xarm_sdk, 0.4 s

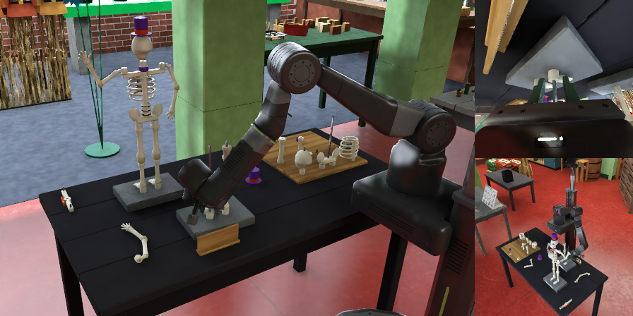R 391 473 58, 42 -43 -80, 71 70 0, 36. Base. Camera -631 1096 814, 74 -52 -44, -56 -83 3
arm.set_servo_cartesian([390.7, 472.9, 57.8, -179.6, 37.1, 134.7])
arm.set_gripper_position(275)
base.move(0.0, 0.0, 0.0)

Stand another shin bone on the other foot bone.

arm.set_servo_cartesian([376.5, 486.4, 83.1, -179.7, 37.2, 134.6])
arm.set_gripper_position(274)
base.move(0.0, 0.2, 0.0)
